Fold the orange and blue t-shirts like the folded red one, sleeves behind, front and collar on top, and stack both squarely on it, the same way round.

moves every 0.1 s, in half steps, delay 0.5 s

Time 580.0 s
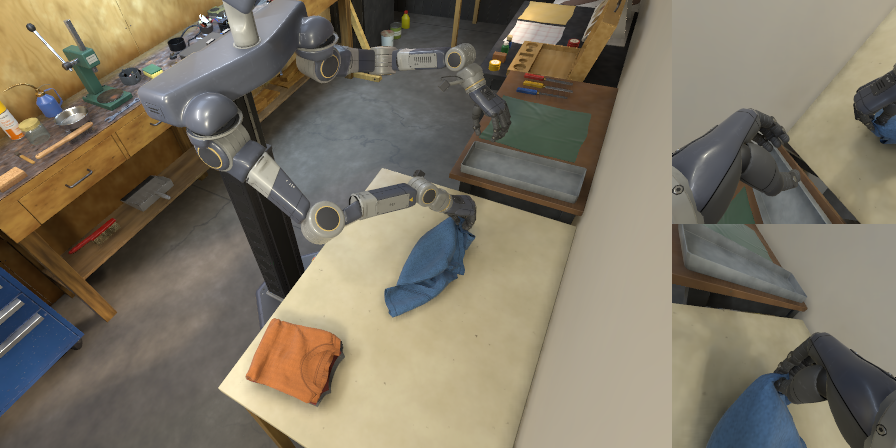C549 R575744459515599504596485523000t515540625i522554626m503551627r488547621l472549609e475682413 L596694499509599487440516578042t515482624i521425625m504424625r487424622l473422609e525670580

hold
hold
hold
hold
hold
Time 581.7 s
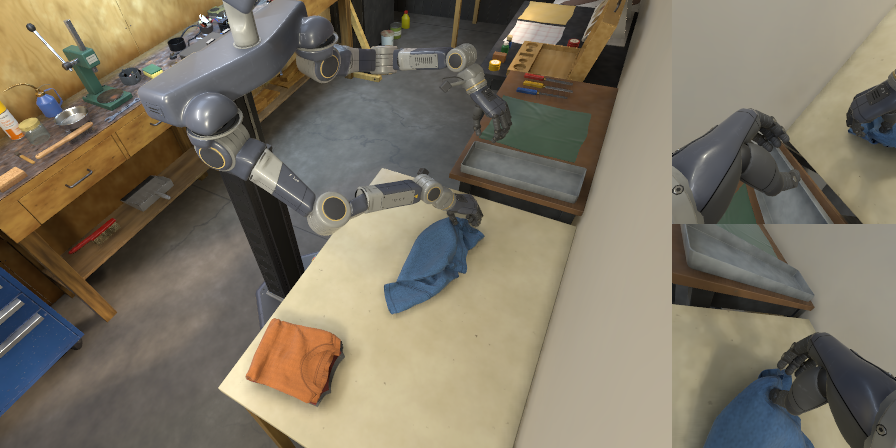C549 R577747463511599503597488523040t515520625i521575626m504573626r487576623l471576610e478681418 L596694499508599489439514578042t515482624i521425625m504424625r487424622l473422609e525669580

R499502506498500502500
R499502504498500502500
R497502505500500502500
R497500505500500502500
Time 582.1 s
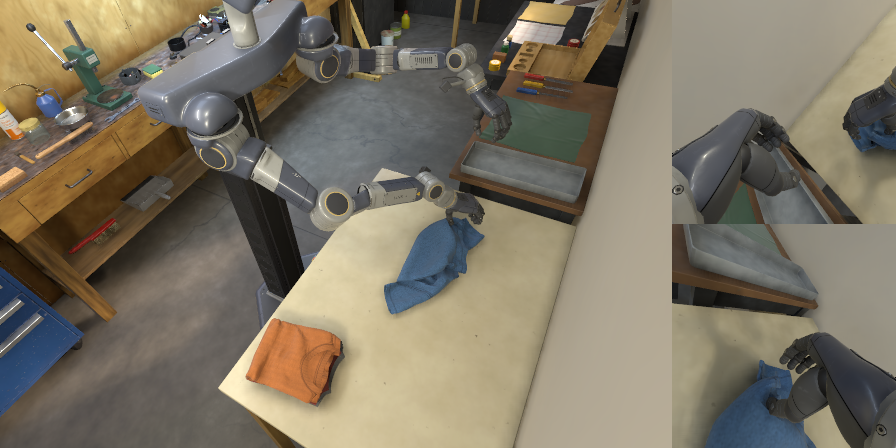C549 R577747464509600502597491524051t515513624i521580625m504580625r488580622l472582609e480680421 L596694499508599489439514578042t515482624i521425625m504424625r487424622l473422609e525669580

R498500502
hold
R496498501
hold
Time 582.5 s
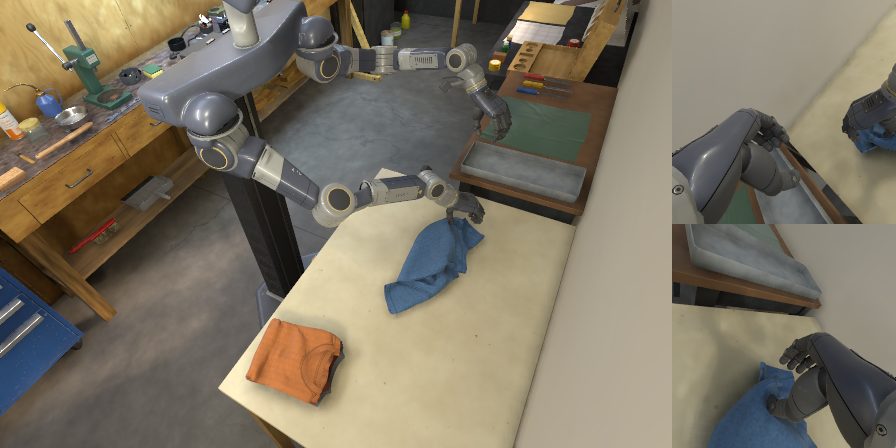C549 R578748466507600501597493524051t515514624i521579625m504579625r488580622l472582609e481679424 L596694499508599489439514578042t515482624i521425625m504424625r487424622l473422609e525669580

hold
hold
hold
R496498499
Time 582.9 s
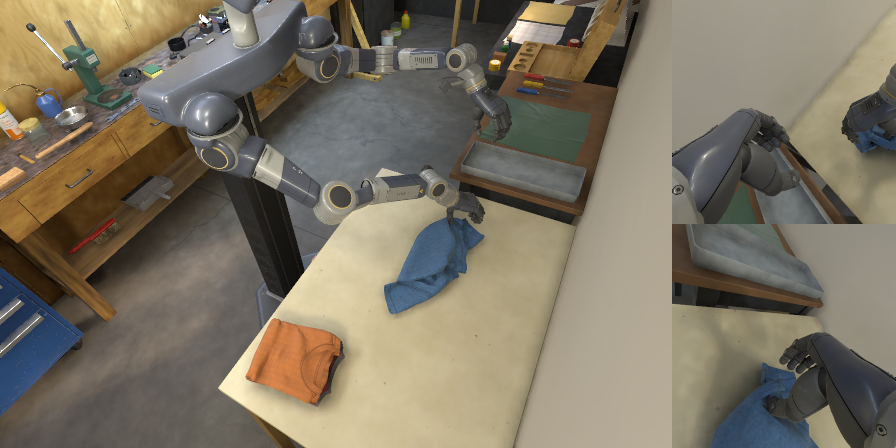C549 R578749466505600501597494524051t515514624i521579625m504579625r488580622l472582609e482679425 L596694499508599489439514578042t515482624i521425625m504424625r487424622l473422609e525669580

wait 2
R498488502500500502500 L495500497500498500500
R499480504498502502500 L495502497
R501474506498502502500 L495504497502498500500
R499474506 L495506497
R499472504500502502500 L495506495502498502500
R500470502500504502500 L494506493500496502500
